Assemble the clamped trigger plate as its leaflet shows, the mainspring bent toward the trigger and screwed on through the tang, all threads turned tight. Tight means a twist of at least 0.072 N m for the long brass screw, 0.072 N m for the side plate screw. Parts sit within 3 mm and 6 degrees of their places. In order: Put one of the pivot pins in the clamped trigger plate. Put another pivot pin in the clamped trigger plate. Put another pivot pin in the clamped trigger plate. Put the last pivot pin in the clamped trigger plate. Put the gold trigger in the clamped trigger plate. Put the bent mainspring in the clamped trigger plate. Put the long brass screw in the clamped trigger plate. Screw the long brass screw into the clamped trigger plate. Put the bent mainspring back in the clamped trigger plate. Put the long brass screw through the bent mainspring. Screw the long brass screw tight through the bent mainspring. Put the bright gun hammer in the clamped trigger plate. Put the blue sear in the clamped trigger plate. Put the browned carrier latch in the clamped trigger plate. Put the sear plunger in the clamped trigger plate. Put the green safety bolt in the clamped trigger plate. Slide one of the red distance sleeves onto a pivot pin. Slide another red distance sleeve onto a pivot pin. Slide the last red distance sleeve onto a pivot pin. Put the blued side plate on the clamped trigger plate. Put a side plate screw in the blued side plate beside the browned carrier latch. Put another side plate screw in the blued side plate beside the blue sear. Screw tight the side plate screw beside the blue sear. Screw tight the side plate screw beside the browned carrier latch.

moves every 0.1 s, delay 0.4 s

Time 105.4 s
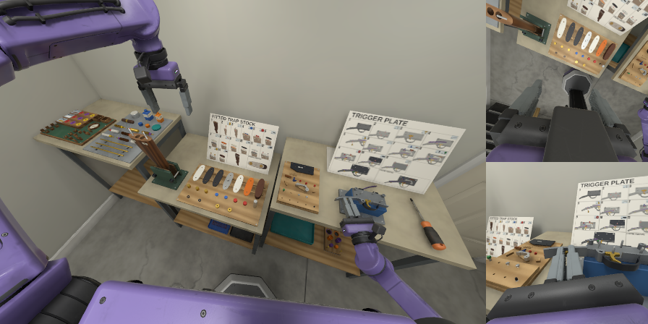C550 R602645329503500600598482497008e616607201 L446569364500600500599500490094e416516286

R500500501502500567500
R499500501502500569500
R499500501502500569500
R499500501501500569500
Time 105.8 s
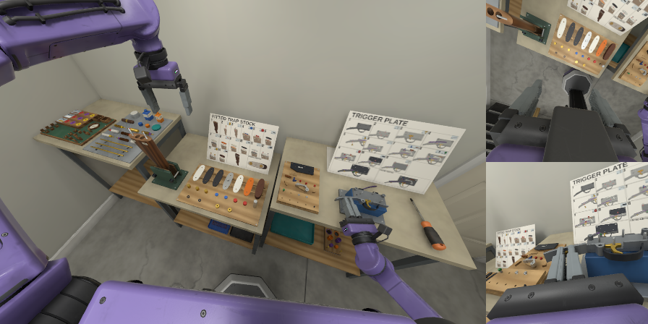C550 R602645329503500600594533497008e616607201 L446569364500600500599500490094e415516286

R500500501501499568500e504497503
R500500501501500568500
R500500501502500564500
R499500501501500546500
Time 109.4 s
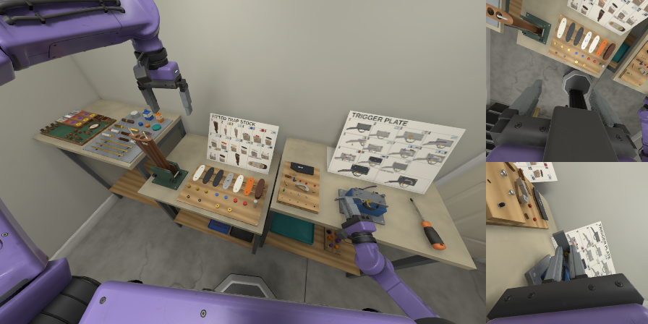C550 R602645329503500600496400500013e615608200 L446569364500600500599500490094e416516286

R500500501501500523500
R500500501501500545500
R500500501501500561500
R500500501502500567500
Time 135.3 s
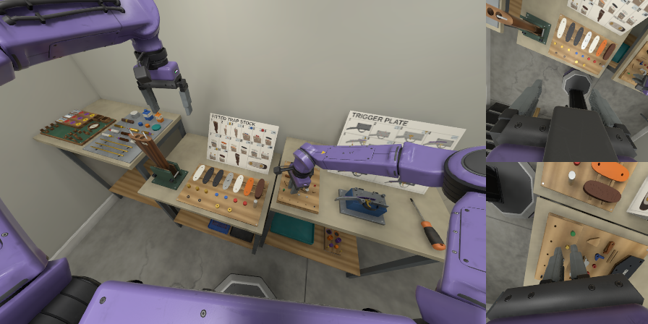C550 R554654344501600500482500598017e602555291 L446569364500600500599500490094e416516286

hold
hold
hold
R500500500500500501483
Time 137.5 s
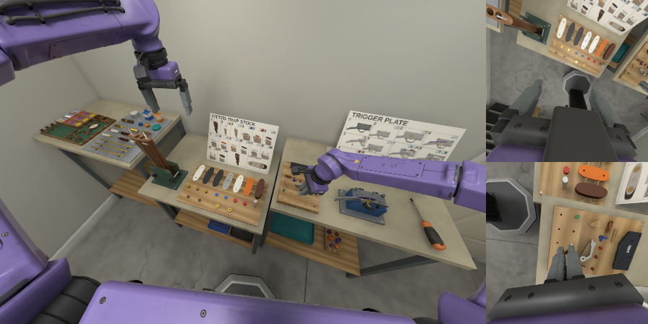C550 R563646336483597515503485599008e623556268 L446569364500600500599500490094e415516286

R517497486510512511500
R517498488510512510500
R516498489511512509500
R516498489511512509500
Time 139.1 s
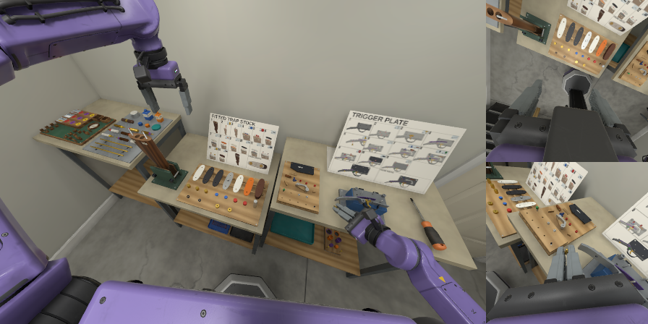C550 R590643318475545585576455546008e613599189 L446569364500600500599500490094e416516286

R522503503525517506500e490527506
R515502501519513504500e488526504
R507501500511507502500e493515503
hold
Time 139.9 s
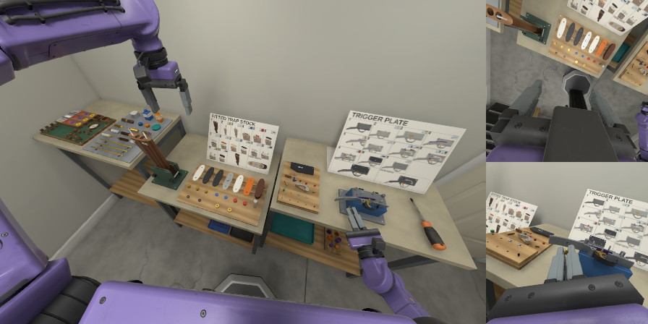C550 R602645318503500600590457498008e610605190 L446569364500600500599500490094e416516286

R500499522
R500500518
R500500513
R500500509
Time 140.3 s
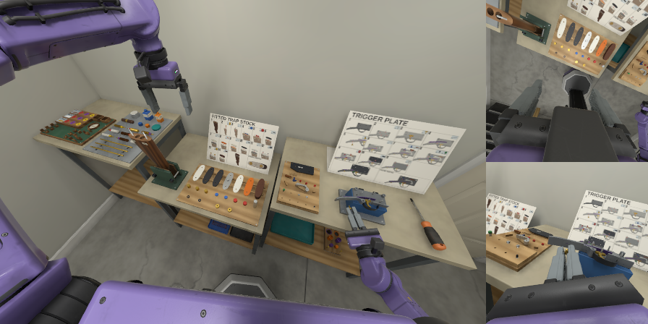C550 R602645321503499600590457497008e610607192 L446569364500600500599500490094e416516286

R500500507
R500500506
R500500505
hold
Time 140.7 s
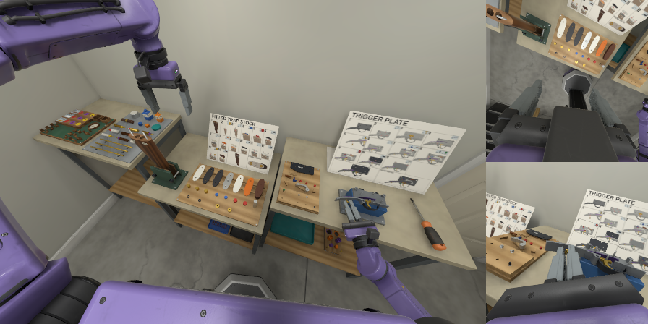C550 R602645326503500600590457497008e610611195 L446569364500600500599500490094e416516286

R500500501
hold
hold
R500500501500500522500
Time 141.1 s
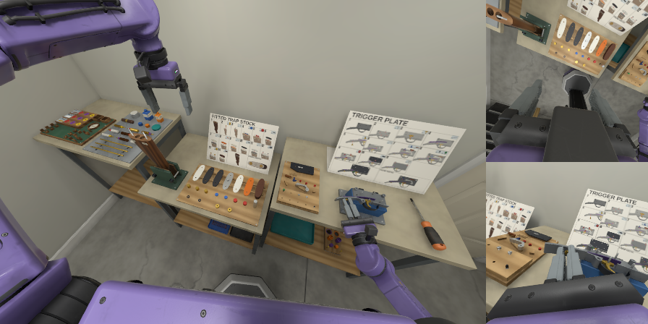C550 R602645328503500600590457497008e610612196 L446569364500600500599500490094e416516286

R500500501500500543500
R500500501501500559500
R500500501501500563500
R500500501502500565500
R500500501501500565500
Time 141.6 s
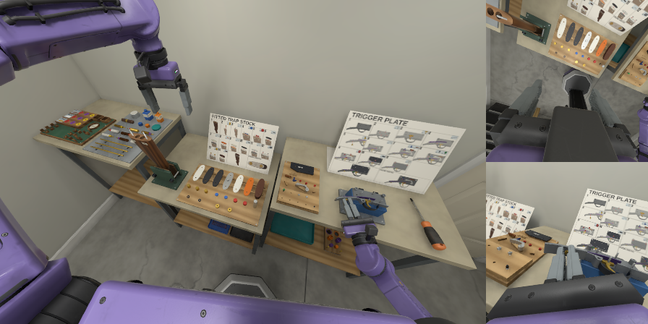C550 R602645328503500600595469497008e611611197 L446569364500600500599500490094e416516286

R500500501501500565500
R500500501501500564500
R500500501502500564500
R500500501502500564500
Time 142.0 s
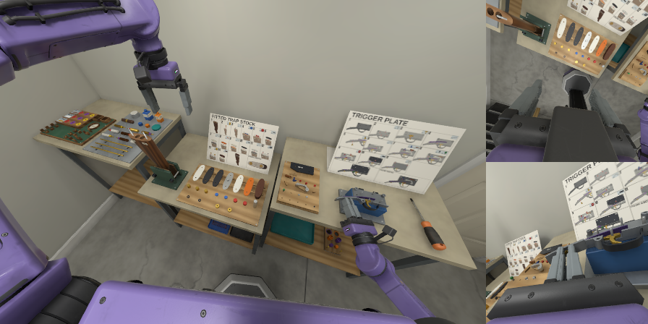C550 R602645328503500600586551497008e613609198 L446569364500600500599500490094e416516286

R500500501501500565500
R500500501501500561500e506495504
R500499501501500543500
R500500501501500522500
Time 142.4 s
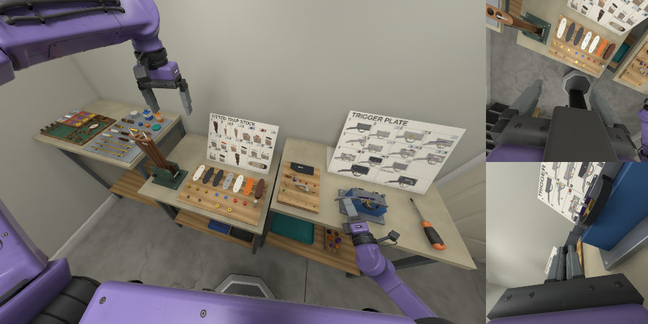C550 R602645328503500600526597499008e614608199 L446569364500600500599500490094e416516286

hold
hold
hold
R499500501500500500510
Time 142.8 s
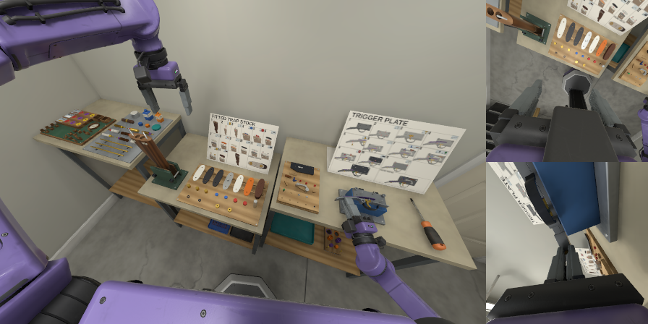C550 R602645328503500600472596501008e616607200 L446569364500600500599500490094e416516286

R500500501500500500506
hold
R500499500
R500499499500500496500
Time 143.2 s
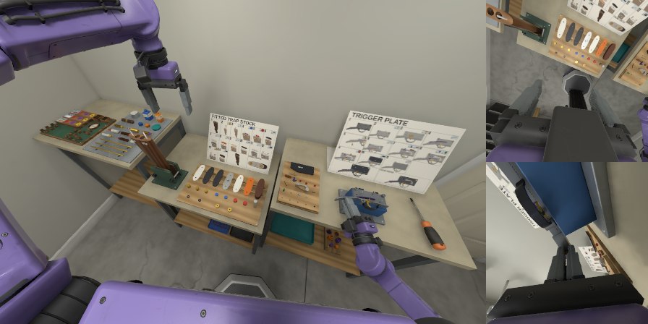C550 R602645328503500600469595501018e616607200 L446569364500600500599500490094e416516286

R500499499499500477500
R500500499499500455500
R500500499498500439500
R500501499498500434500
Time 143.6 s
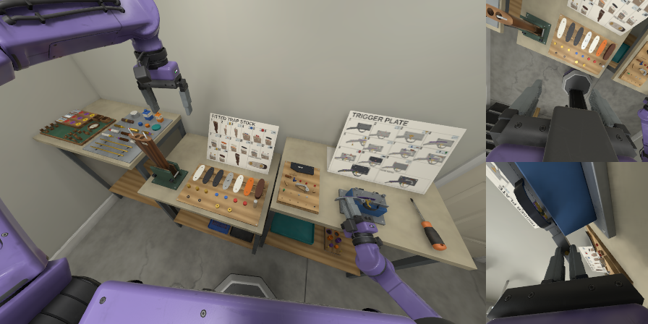C550 R602645328503500600472596501014e616607200 L446569364500600500599500490094e416516286

R500500499498500432500
R500500500499500432500
R499500500499499432500e497503499
R500500500499500432500
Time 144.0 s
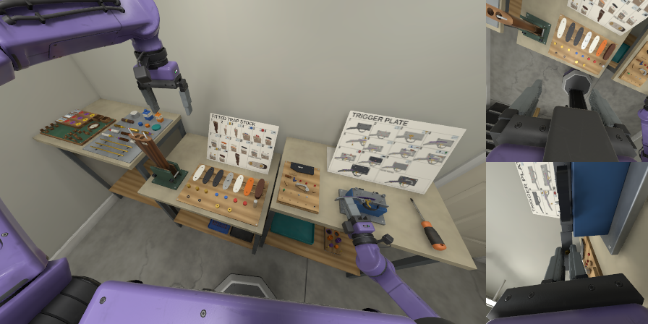C550 R602645328503500600540592498014e615607199 L446569364500600500599500490094e416516286

R500500500498500432500
R500500500499500432500e494506496
R499499500499500432500
R500499500499500432500e498502499
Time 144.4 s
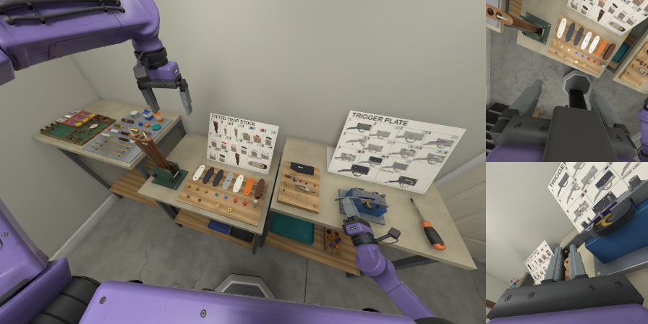C550 R602645328503500600591542498014e613609198 L446569364500600500599500490094e416516286

R500499500498500432500e499500500
R500500500498500432500
R500501500498500432500e501499501
R500500500499500432500
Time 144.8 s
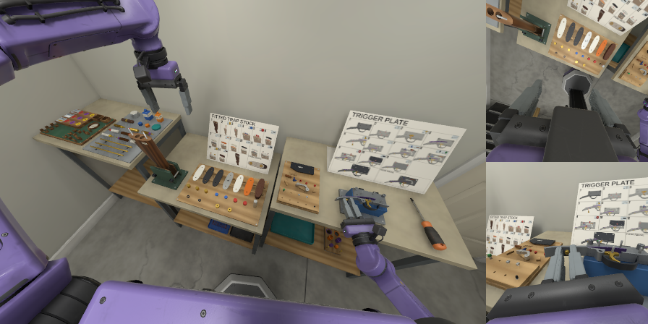C550 R602644328503500600593462497014e610611196 L446569364500600500599500490094e416516286

R500500500498500432500e500500500
R500500500498500436486e502499501
R500499500499500455500
R500500500500500476500
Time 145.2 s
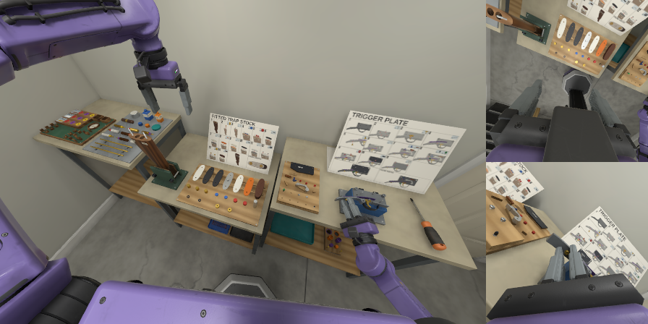C550 R602645328503500600535406499014e610611197 L446569364500600500599500490094e416516286

hold
R500500500500500502500
R500500500500500523500
R500500500501500545500
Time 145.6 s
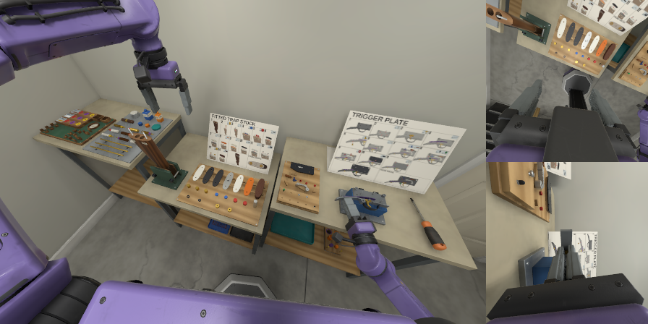C550 R602644328503500600477403501008e611611197 L446569364500600500599500490094e416516286

R500500500501500561500
R500500500502500567500
R500500500502500568500e509492506
R500500500502500568500
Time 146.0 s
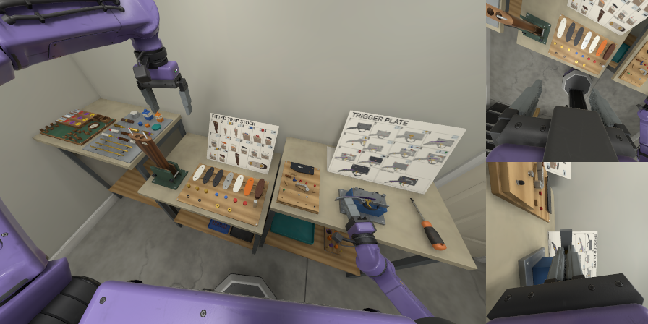C550 R602644328503500600498400500008e611610197 L446569364500600500599500490094e416516286

R500500500501500568500
R499500500501500568500
R499500500502500568500
R500500500502500568500
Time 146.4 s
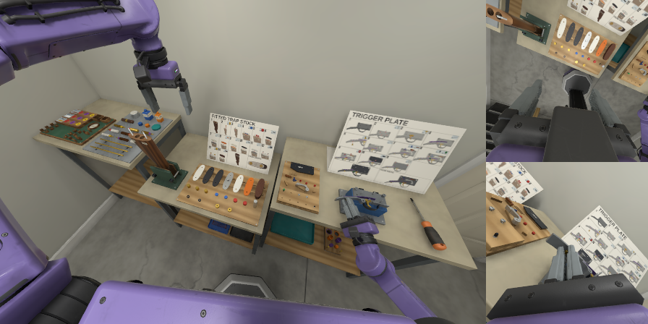C550 R602645328503500600578438498008e614608199 L446569364500600500599500490094e416516286

R500500500502500568500
R500499500501500568500
R500500500501500568500e504497503
R500500500502500568500
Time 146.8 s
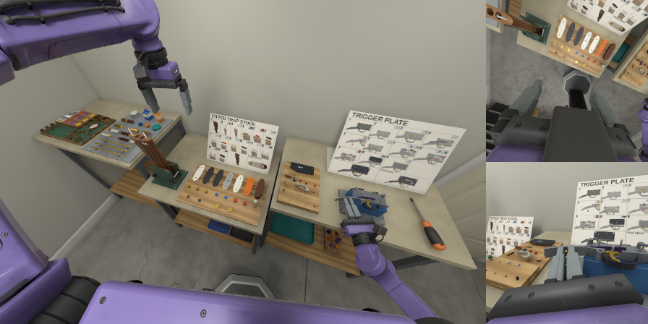C550 R602645328503500600600505497008e615607199 L446569364500600500599500490094e416516286

R500500500502500568500
R500500501502500568500
R500499501501500568500
R500500501501500564500
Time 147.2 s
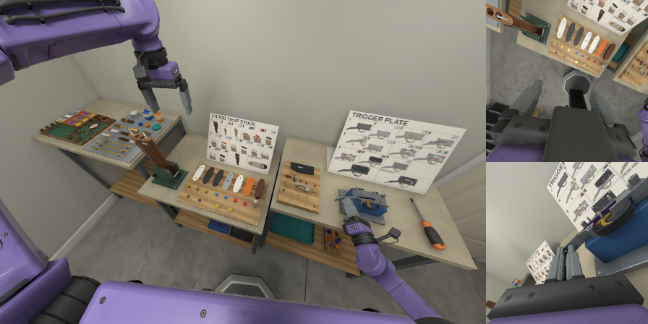C550 R602644328503500600565576498008e616606200 L446569364500600500599500490094e416516286

R500500501501500545500e502498502
R500500500501500523500
hold
hold
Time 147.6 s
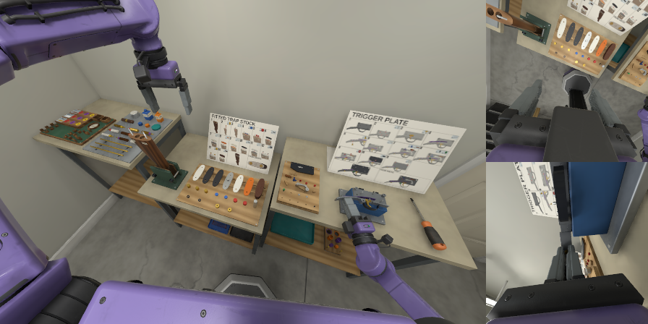C550 R602644328503500600489599500008e616606200 L446568364500600500599500490094e416516286

hold
R500500501500500500510
R500500501500500500506
hold
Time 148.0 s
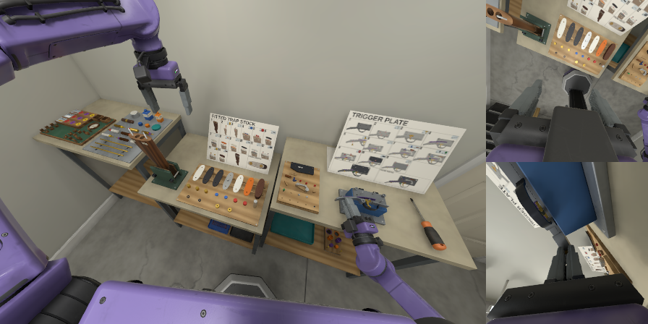C550 R602645328503500600469595501008e617605200 L446569364500600500599500490094e416516286

hold
R500500499500500496500
R500499499499500477500
R500499499499500456500
R500500500498500440500
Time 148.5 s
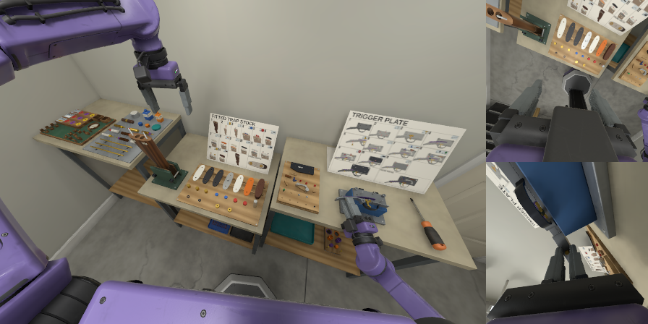C550 R602645328503500600469595501014e617606201 L446569364500600500599500490094e416516286

R500500500499500434500e499501500
R500500500499500432500
R500500500499500432500
R500500500499500432500e499501499
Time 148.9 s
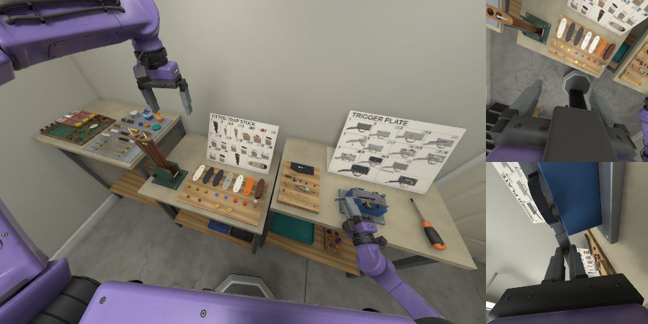C550 R602645328503500600511599500014e616606200 L446569364500600500599500490094e416516286

R500500500499500432500
R499500500498500432500e499501499
R499500500498500432500
R500499500499500432500
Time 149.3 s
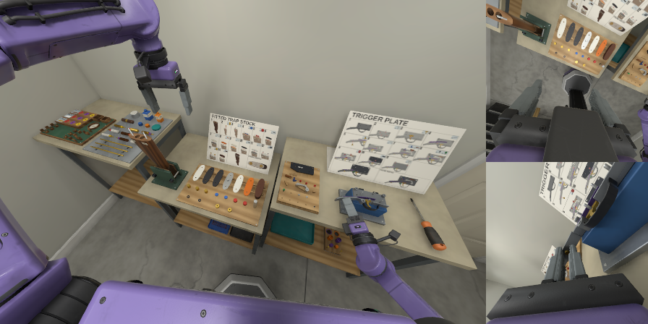C550 R602645328503500600573568498014e616607200 L446569364500600500599500490094e416516286

R500500500499500432500
R500500500499500432500e497503498
R500500500498500432500
R500499500498500432500
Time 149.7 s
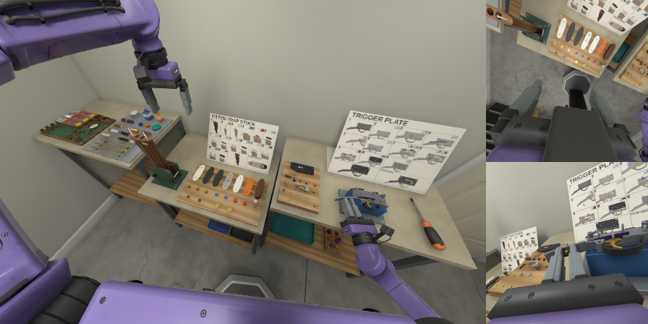C550 R602645328503500600598482497014e615607199 L446569364500600500599500490094e416516286

R500500500498500432500e496503497
R500500500499500432500
R500500500499500435486
R500500500499500454500
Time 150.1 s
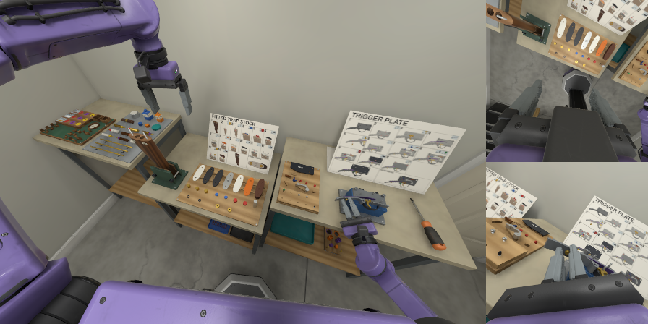C550 R602645328503500600554416499014e614609198 L446569364500600500599500490094e416516286

hold
hold
R500500500500500503500
R500500500500500523500
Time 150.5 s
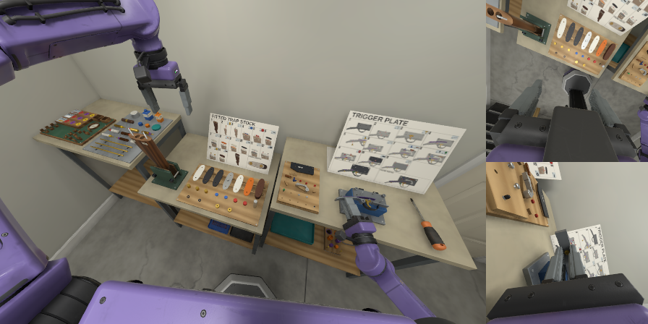C550 R602645328503500600488401500008e612610197 L446569364500600500599500490094e416516286

R500500500501500545500
R500500500501500560500
R500500500502500566500
R500500500502500567500e508493505
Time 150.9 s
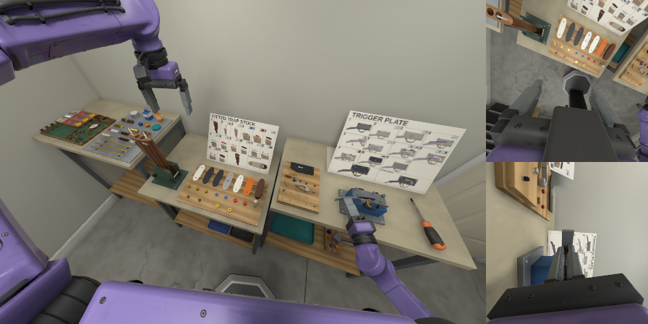C550 R602645328503500600478402501008e612610197 L446569364500600500599500490094e416516286

R500500500502500568500
R500500500502500568500
R500500500501500568500
R500500500501500568500
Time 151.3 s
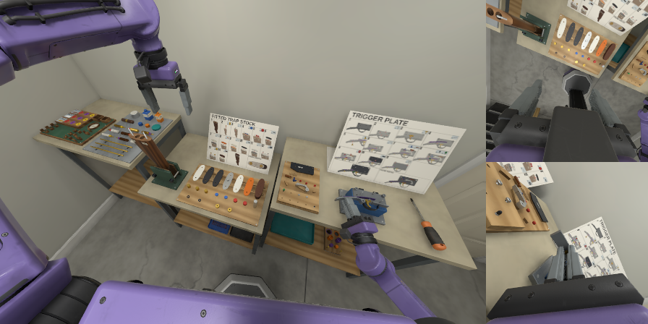C550 R602645328503500600555417498008e614608198 L446569364500600500599500490094e416516286

R500500500501500568500
R500500500502500568500
R500500500502500568500
R500500500502500568500
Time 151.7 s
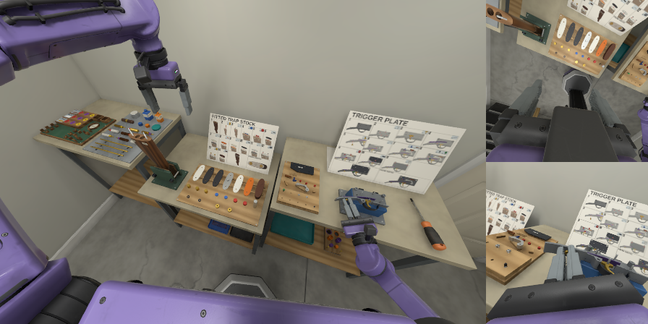C550 R602645328503500600599484497008e615607199 L446569364500600500599500490094e416516286

R500499501501500568500
R500499501501500568500
R500499501501500568500e503497502
R500500500501500568500
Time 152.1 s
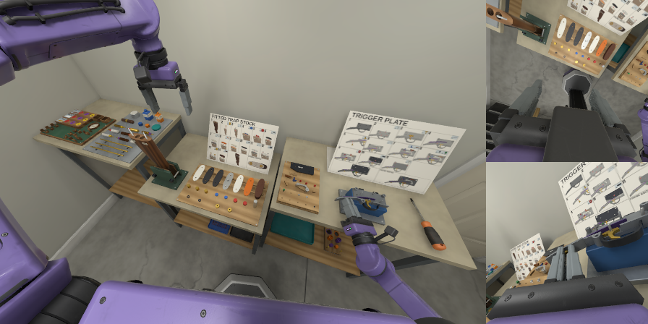C550 R602645328503500600579561498008e616607200 L446569364500600500599500490094e416516286

R500500500501500565500
R500500500501500546500
hold
hold
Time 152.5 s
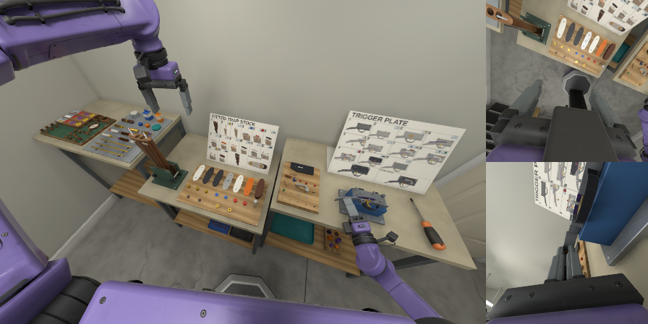C550 R602645328503500600509600500008e617606200 L446569364500600500599500490094e416516286

hold
hold
R500500500500500500510
R500500500500500500506
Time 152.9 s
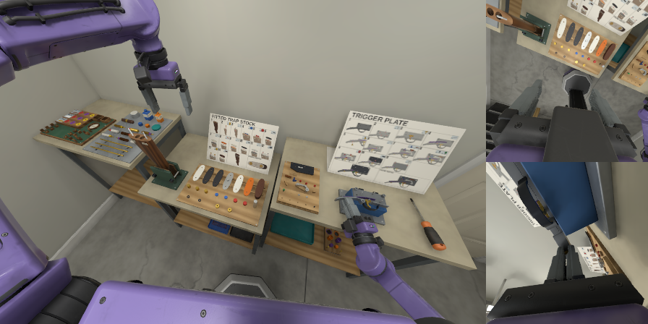C550 R602645328503500600470595501008e617606200 L446569364500600500599500490094e416516286

hold
hold
R499500500500500496500
R499500500500500477500
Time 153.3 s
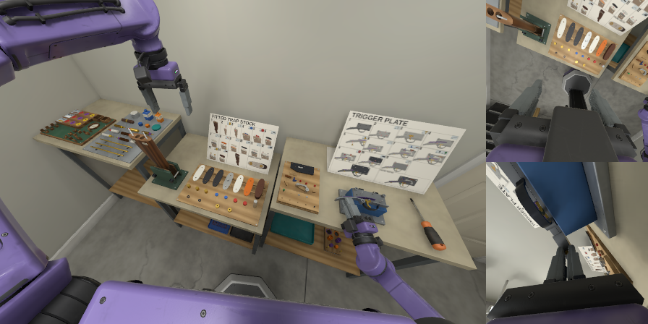C550 R602645328503500600469595501014e617606200 L446569364500600500599500490094e416516286

R500500500499500456500e500501500
R500500500499500440500
R500500500498500434500
R500500500499500432500e499501500
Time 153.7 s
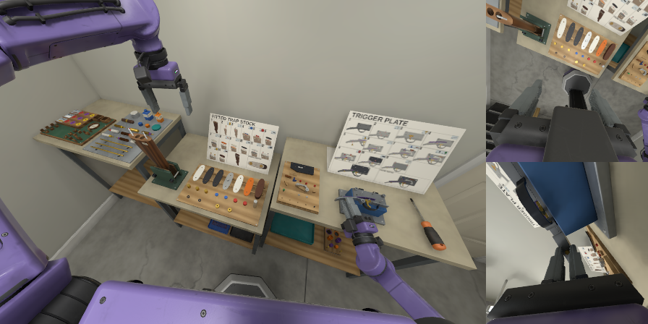C550 R602645328503500600484599501014e617606200 L446569364500600500599500490094e416516286

R500500500499500432500
R500500500499500432500e500500500
R500500500499500432500
R500499500499500432500
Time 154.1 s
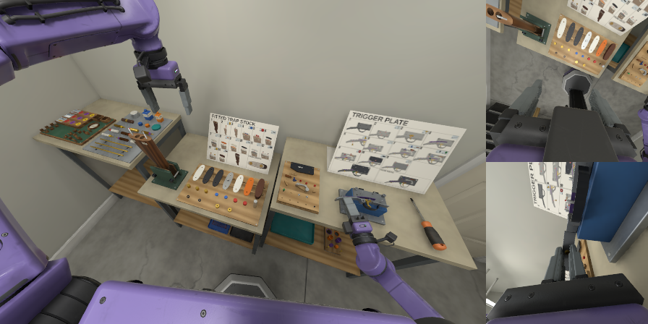C550 R602645328503500600558581498014e616606200 L446569364500600500599500490094e416516286

R500500500499500432500e499501499
R500500500498500432500
R500500500498500432500
R500499500499500432500
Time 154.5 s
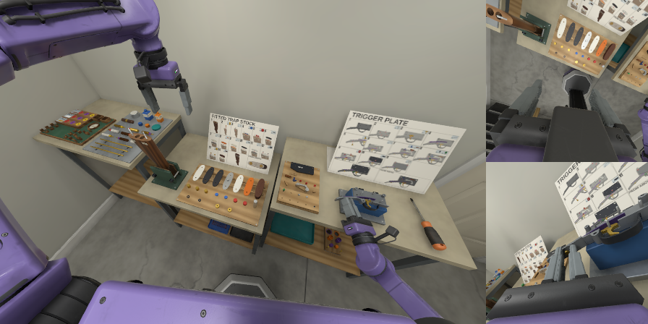C550 R602645328503500600597523498014e616607200 L446569364500600500599500490094e416516286

R500499500499500432500e497503499
R500500500499500432500
R499500500498500432500
R499500500498500432500
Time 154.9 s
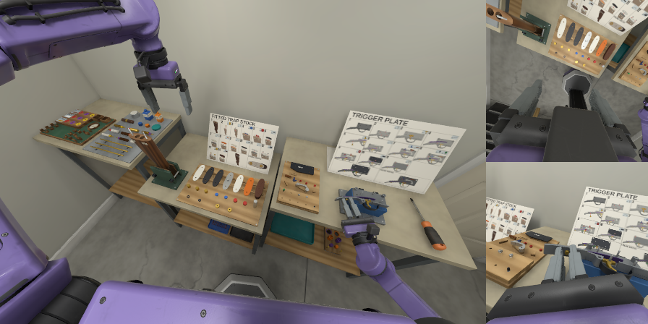C550 R602645328503500600577436498014e615608199 L446569364500600500599500490094e416516286

R500500500499500435486e495504497
R500500500499500454500
hold
hold
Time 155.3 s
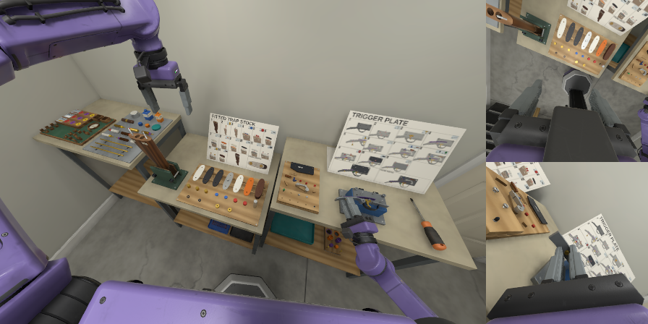C550 R602645328503500600506400500014e613609198 L446569364500600500599500490094e416516286

R500500500500500503500
R500500500501500523500
R500500500501500544500
R500500500501500560500
